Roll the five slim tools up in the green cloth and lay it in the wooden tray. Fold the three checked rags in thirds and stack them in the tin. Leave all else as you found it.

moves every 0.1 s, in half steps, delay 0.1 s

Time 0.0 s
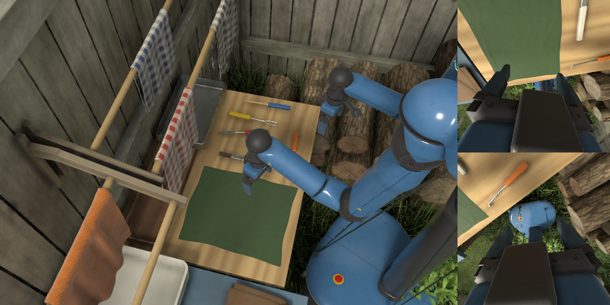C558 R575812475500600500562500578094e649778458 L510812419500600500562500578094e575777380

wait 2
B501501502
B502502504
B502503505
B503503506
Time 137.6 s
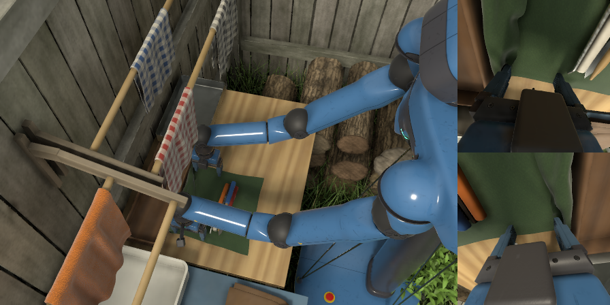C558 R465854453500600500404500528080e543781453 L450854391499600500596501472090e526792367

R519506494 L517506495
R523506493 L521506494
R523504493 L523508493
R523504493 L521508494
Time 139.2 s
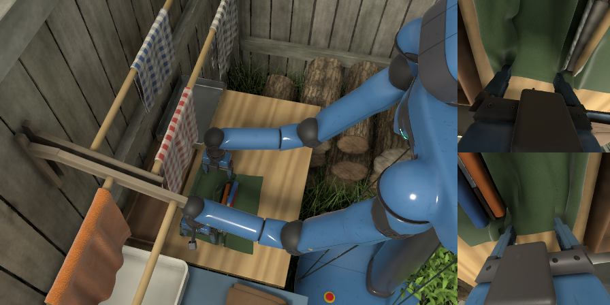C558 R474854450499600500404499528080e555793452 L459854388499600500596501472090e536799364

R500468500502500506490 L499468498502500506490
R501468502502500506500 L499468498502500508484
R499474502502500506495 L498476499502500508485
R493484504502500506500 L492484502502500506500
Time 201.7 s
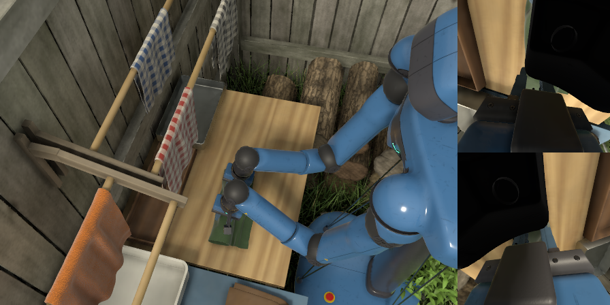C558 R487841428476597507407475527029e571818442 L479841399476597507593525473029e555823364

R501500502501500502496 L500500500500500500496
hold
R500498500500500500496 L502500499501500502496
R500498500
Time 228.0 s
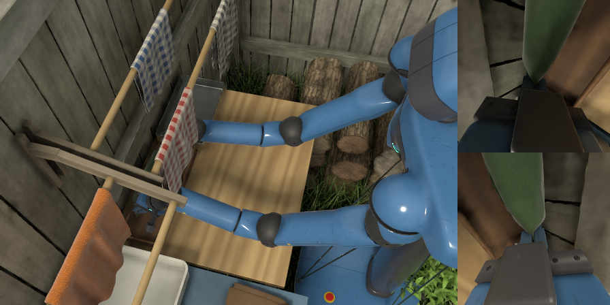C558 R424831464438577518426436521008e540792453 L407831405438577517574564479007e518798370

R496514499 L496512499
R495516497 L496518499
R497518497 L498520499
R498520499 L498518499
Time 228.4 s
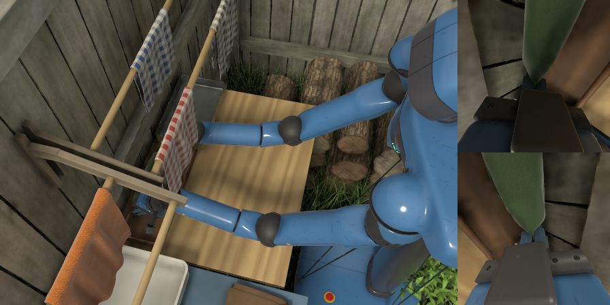C558 R423834464438577518426436521008e539790453 L406835405438577517574564479007e518797370

R501518498 L501518498
R503514497 L503516497
R507514496 L507514496
R511514495 L511512495
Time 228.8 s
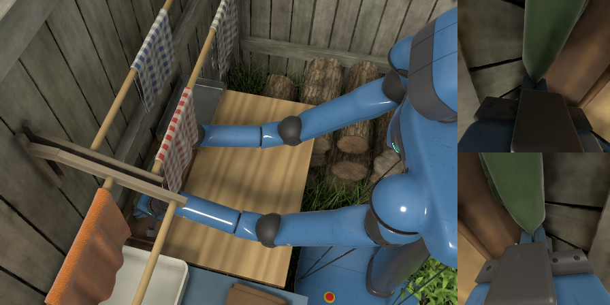C558 R423838463438577518426436522008e539790453 L406839404438577517574564479007e518798370

R513514494499498498500 L513514494
R513512496 L513514494499500498500
R512512497 L513512496
R513514496 L512512497
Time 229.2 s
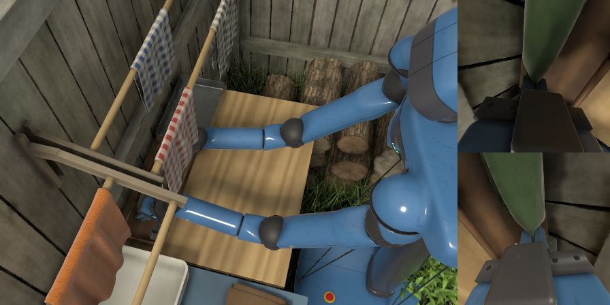C558 R426842462439577518426437521008e541793452 L408842403439577517574563478007e520800369

R512514497499500498500 L511514495499500498500
R510514497 L511514495
R510514497499500498500 L509514495501500498500
R512514497499500496500 L509516495499500496500
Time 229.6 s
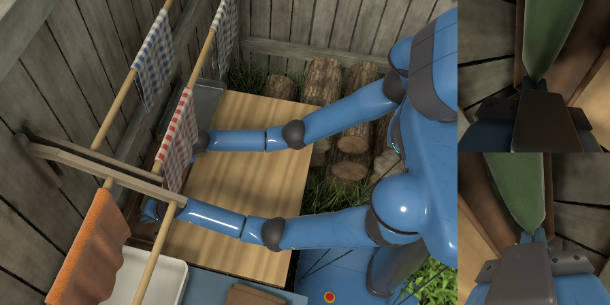C558 R428846461440578517425438521008e543796452 L411846402440578517575562478007e522803368

R510514497 L509514495
R510514497499500498500 L510512497499500498500
R508510498 L508508498
R504504499 L504506499
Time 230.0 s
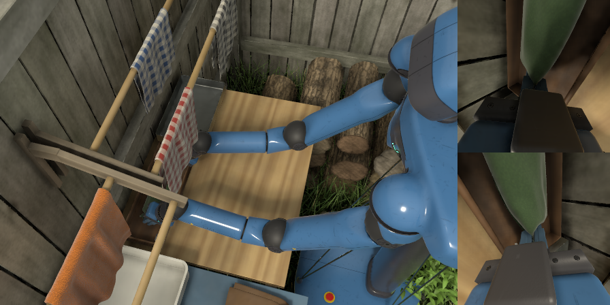C558 R430848461442579517424439522008e544796452 L412848401442579517576561478007e523803368

R502502499 L502502499
hold
hold
hold
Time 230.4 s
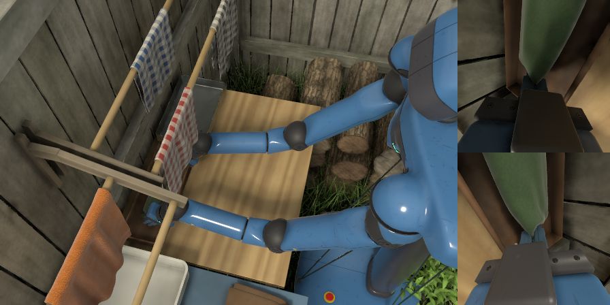C558 R430849461442579517424439522008e544797452 L413849401442580517576561478007e523804368

hold
hold
hold
hold
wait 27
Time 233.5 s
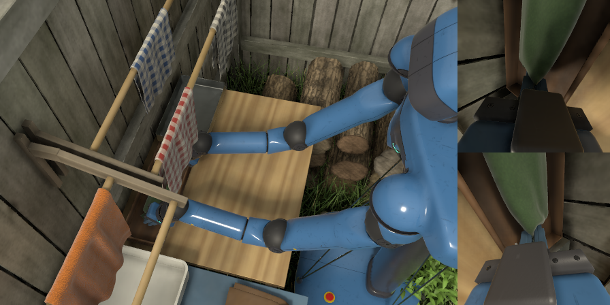C558 R430849461442579517424439522008e544797452 L413849401442580517576561478007e523804368

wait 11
R502498499499500498507 L499498498499500498508
R502498499499500498522 L499498498499500498522
R502496501 L501496498
R502494501501500502525 L503496497500500500526
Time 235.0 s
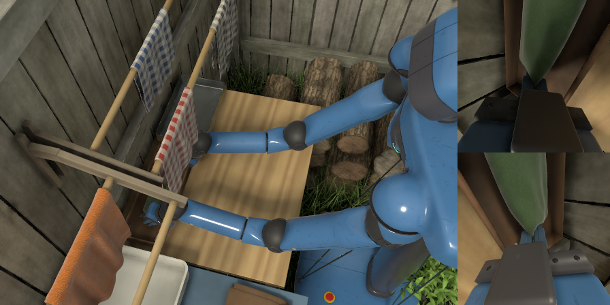C558 R430849461442580517423440522008e544797452 L413849401443580516577560478007e523803368

R504494501 L503494497
R505496503500500500515 L503494495501500502517
R505494503 L503494495
R506494505 L502494493
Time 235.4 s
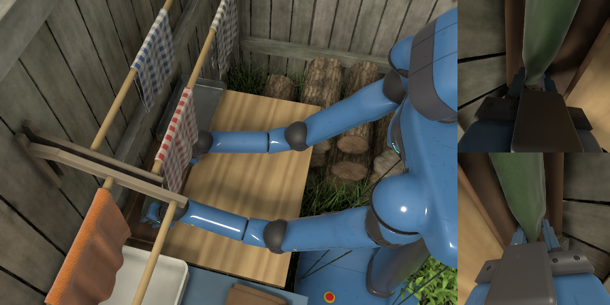C558 R431848461442580517423440522036e545798452 L413848400442580517577560478036e524804367

R508492506 L504490493
R510488507 L505488490
R514484506 L507484488
R516480506 L511480486
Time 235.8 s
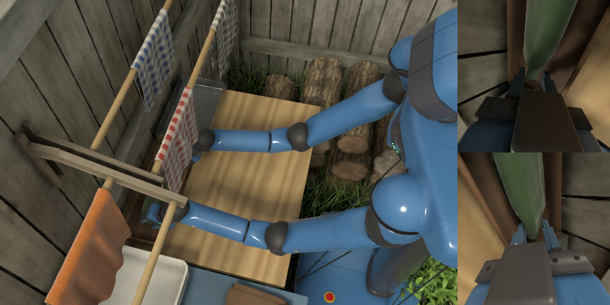C558 R433845463442580517423440522036e548800453 L414845398442580517577560478036e525805366

R519476507 L513476486
R519474509 L514474483
R521474506501500502500 L514474483
R522472504 L516474485501500502500
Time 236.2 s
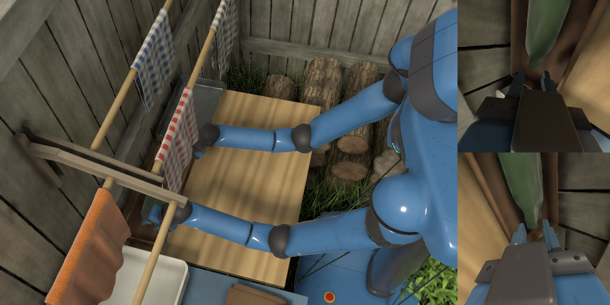C558 R438840464441579517424439522036e551804454 L417840395442580517576561478036e527808364

R524474503 L517474487
R521472502501502502500 L519472488501500502500
R525474499501502504500 L523472487501500504500
R529470494502500506500 L528470488502500506500
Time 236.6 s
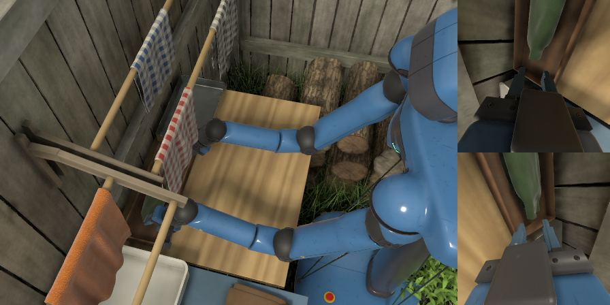C558 R443834465440578518425438522036e555808453 L422834392440578517575562478036e531811363

R535468492502500508500 L532468489502500508500
R537466491503500510500 L536464487503500510500
R537466491503500510500 L536468487503500510500
R533470492503500510500 L533472491503500510500
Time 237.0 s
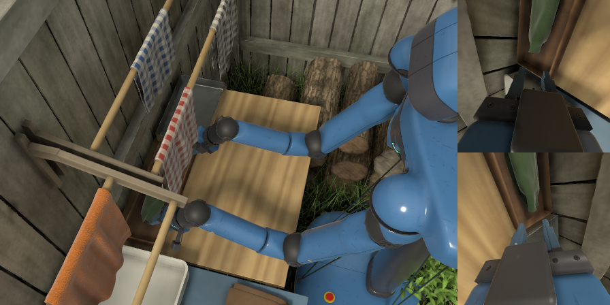C558 R450828463436574519429433521036e561812453 L428827389436574518571567479036e536815361

R526478495502500508500 L525478493502500508500
R517486495501500504500 L515486496
R508494498501500502500 L508494498501500502500
L502498499
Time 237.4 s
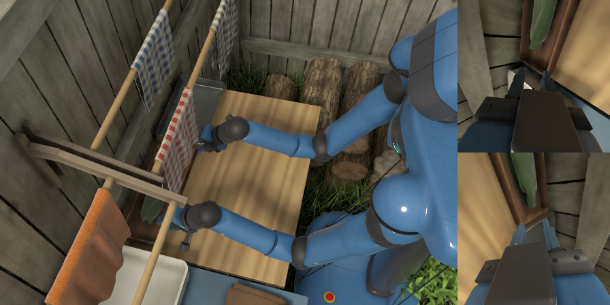C558 R455823462432571520432429520036e567816452 L433823388432571519568571480036e542818359

hold
hold
R500498500 B500499499
B503491492
B508477480
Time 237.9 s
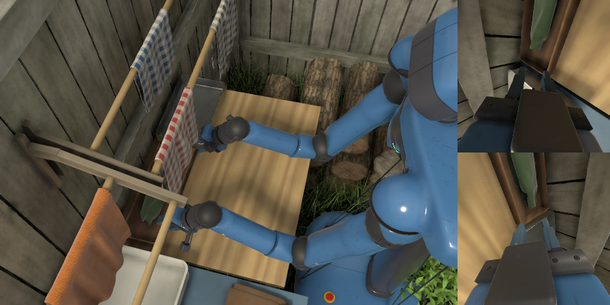C558 R455823462432571520432429520036e567816452 L433823388432571520568571480036e542818360

B512462469
B513455463
B513456464
B510466471
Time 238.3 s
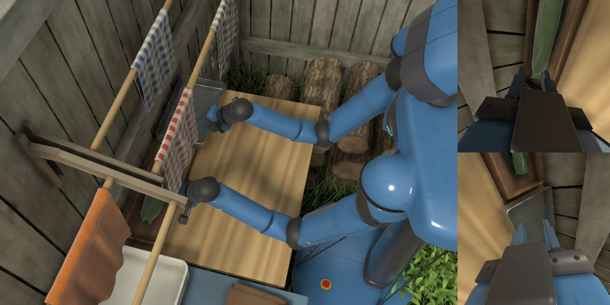C558 R460823489434571526434429525036e572816471 L433824418434571525566571475036e539818380

B505482485
hold
hold
hold
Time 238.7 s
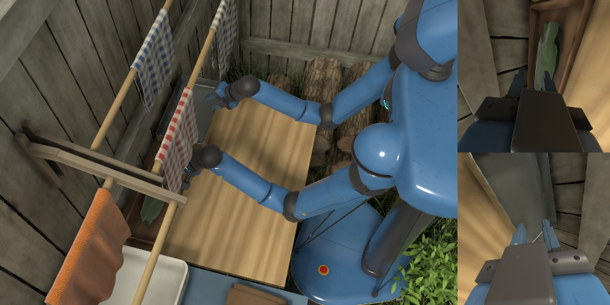C558 R467824510435571528436429530036e576816484 L435823440435571528564571471036e539818396

hold
hold
hold
hold
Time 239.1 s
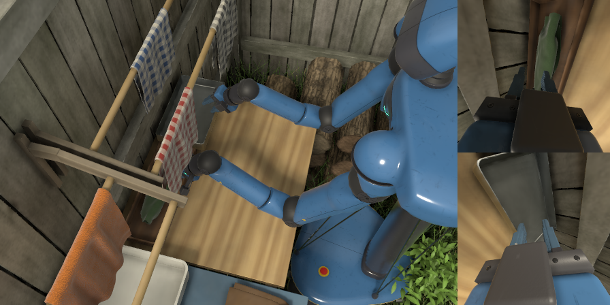C558 R466823508436571529435429529036e576816482 L434823437435571529565571471036e539818394

hold
hold
R500500500500500500503
R502500505501498502500 L503498507501500502500
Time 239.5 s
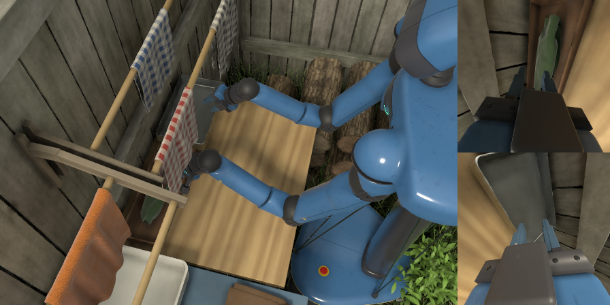C558 R466823508436571529435429529036e576816483 L434823437435571529565571471036e539818395

R504498509502496505504 L508496514504500505504
R508494512502496510500 L513496520508500507500
R511492515505494515500 L517494528512502512505
R513492520506492519500 L523492536514504516500
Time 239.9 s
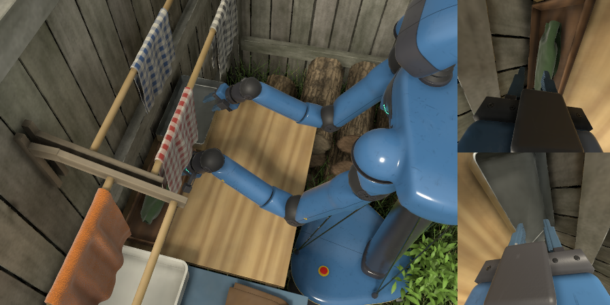C558 R467823510431567528439426526040e580818484 L436823441432567532561575474036e543820394

R515490524508490523504 L526490543515504519507
R519490529510490526500 L529488550519504522500
R520490530510492528500 L533488553520506524500
R520486530511494530500 L535486554519508527500
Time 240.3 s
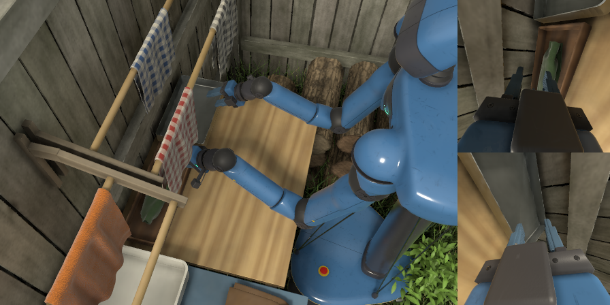C558 R471821516418552527451414517044e592823484 L442821451425551541549586483043e552824393

R520484530511496530503 L536486556518510529503
R523486531512498532500 L536484556518512529500
R523486531512502532500 L535484554516514530500
R522484530510504533500 L534484552514514531500
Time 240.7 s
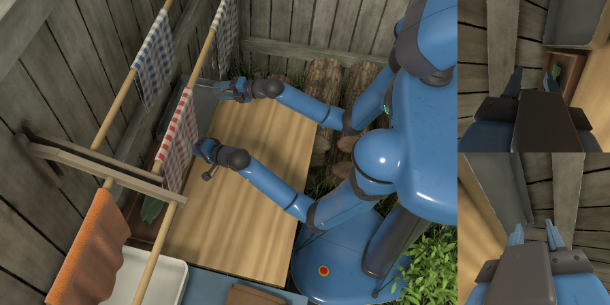C558 R475818521409532527470405509047e600826484 L449818462420531551531595491046e560826391

R520484526510506533503 L535484550512512532504
R519484522511506530500 L533484544511512530500
R517482519509506529500 L530484537509510529500
R516480517508506527500 L527480532508508527500
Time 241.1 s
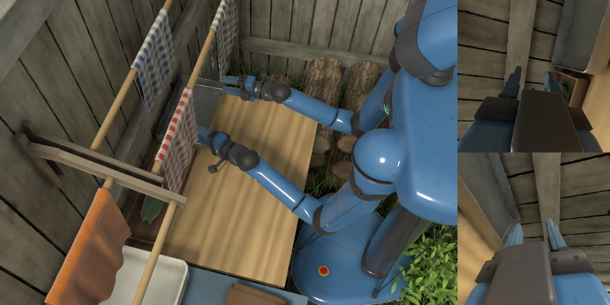C558 R480814528406504533496400501050e609828482 L457814474421504562505600498050e565827389

R515478515508504527503 L529478531508508527500
R517472514509502529500 L528476529509508529500
R519468513509504529500 L531472530509506531504
R519464513508504532500 L533468529508504532500
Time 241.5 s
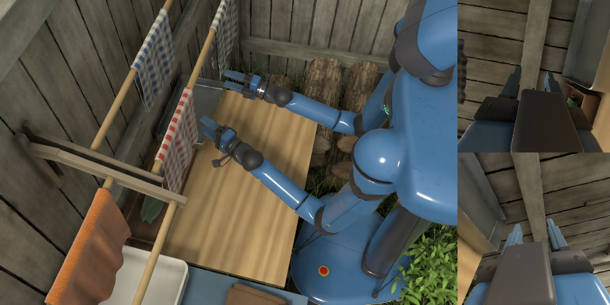C558 R483810531408485535514401496053e611828482 L463810480425487565486599504050e566827389

R519462513508502533500 L535464528508504532500
R519460513510502533500 L532462527508504532500
R520458511509502531503 L535462528508502533500
R520458511508502532500 L534462527510500533500
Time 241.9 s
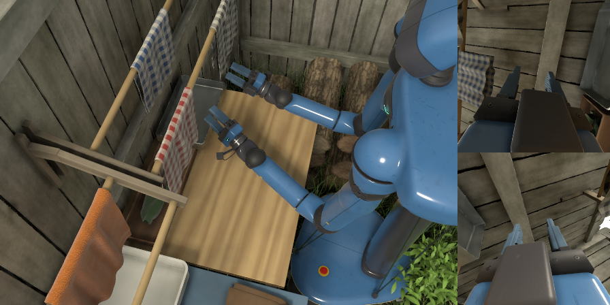C558 R488800534416459535540409488053e610828482 L471801486434463566460591511054e565827392

R520458511508500532504 L532462523511500530503
R517456510509500529500 L530462522510500528500
R517460508508500527500 L527464521510498526500
R514464507507500525500 L523468518508498523500
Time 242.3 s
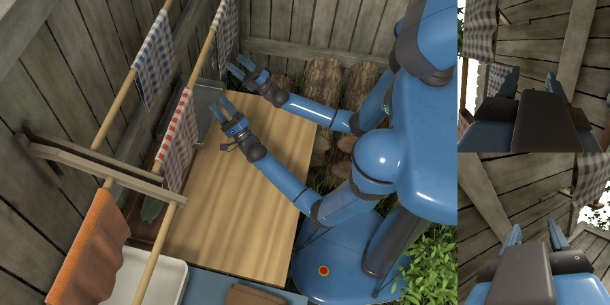C558 R492791536428439532559421483057e607827484 L477793492445444562441578517057e563826396

R514466507508500523500 L523470516507498521500
R511472506506500517503 L521474513508498518500
R509478505504500514500 L515480509507498515503
R507484501503500512500 L510486507504498509500
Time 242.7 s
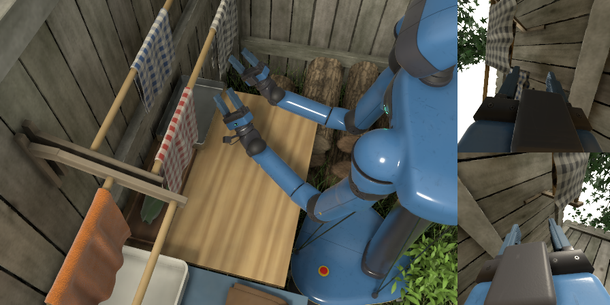C558 R494785537437428529570431480060e603826486 L482788495452434558430569520057e561825399

R504488500 L506490504502498505500
R503494501501500502500 L503494503502500504500
hold
R500500500
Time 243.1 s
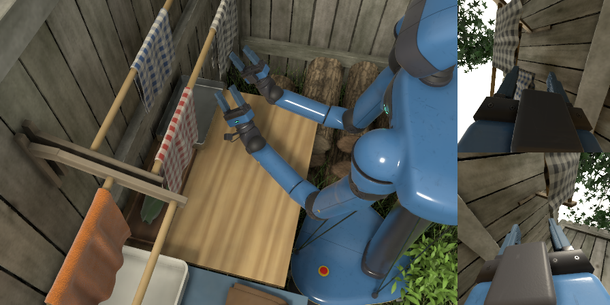C558 R495783538441424528573435479060e602826487 L483786496455430556426564521060e560824401

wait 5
R501498502
hold
hold
R500500500
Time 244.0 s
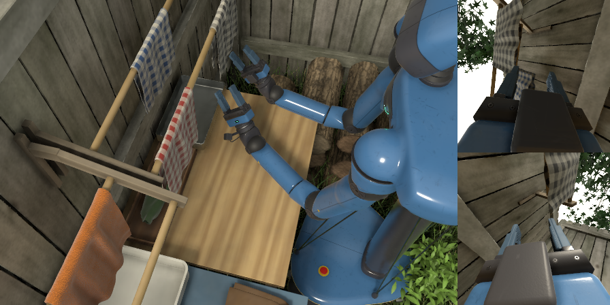C558 R495783538441424528573435479060e602826487 L483786496455430556426564521060e560824401

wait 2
R500490500e498490501 L502490499e500490500
R500474500e498474501 L502474499e500474500
R502458499e500462500 L500458500e500462500
R502450499e500458500 L500450500e500458500
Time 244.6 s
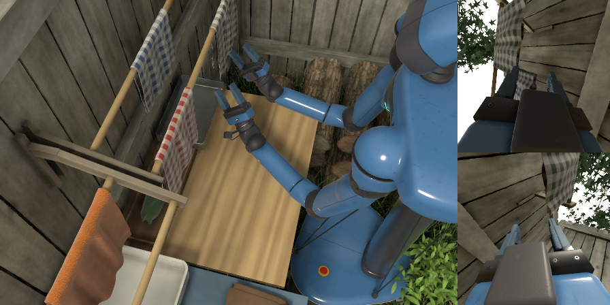C558 R495779538441424528573435479060e602823487 L483782496455430556426564521060e560822401

R502448499e500458500 L502448499e500458500
R500454500e498458501 L502454499e500458500
R500466500e498458501 L500466500e500458500
Re498470501 L500484500e500470500
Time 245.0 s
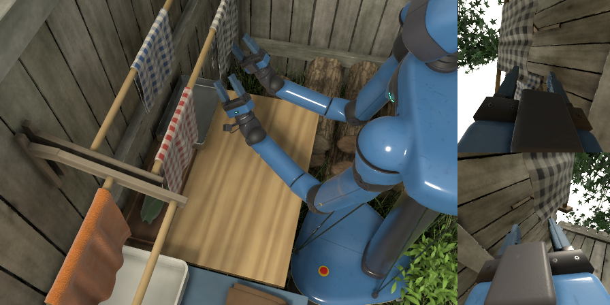C558 R495768538441424528573435479060e602814487 L483771496455430556426564521060e560812401

hold
R500500500
hold
hold
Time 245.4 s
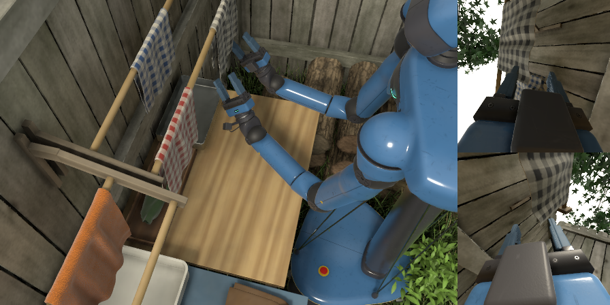C558 R495767538441424528573435479060e602810487 L483770496455430556426564521060e560808401

R502490499500500500497 L499490498500500500497
R502482499500500500495 L499482498
R500480500 L500478500
R500480500 L500478500500500500496
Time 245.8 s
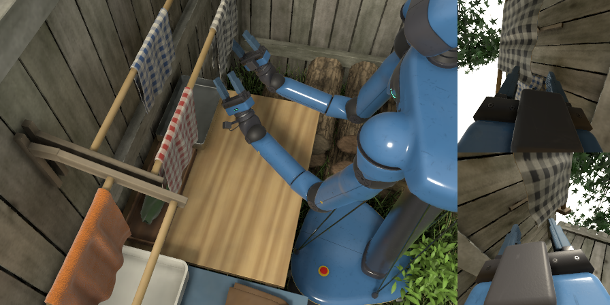C558 R495765538441424528573435479059e602810487 L483768495455430556426564521057e560809401

R500480500 L500480500
R502480499501500502495 L499480498500500500497
R502480499 L499478498
R502482499500500500486 L502480499500500500486
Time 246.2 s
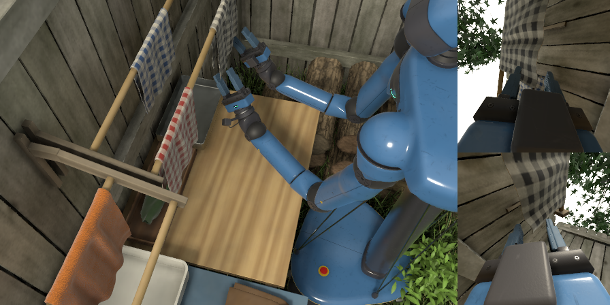C558 R496761538442424528574436479050e602810487 L483763495455430556426564521050e560809401

R504488498 L504486498
R505494498500500500486 L506494499500500500486
R507496497 L508496499
R508496499500500500487 L508496499500500500487
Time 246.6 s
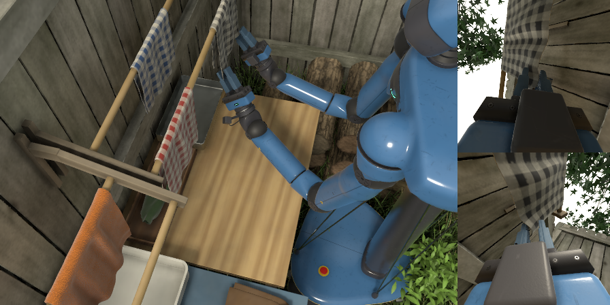C558 R496758538442424528574436479022e603810487 L484761495455430556426564521022e561809401

R508496499 L506496499
R507498497 L506496499500500500497
hold
L502498499500500500504
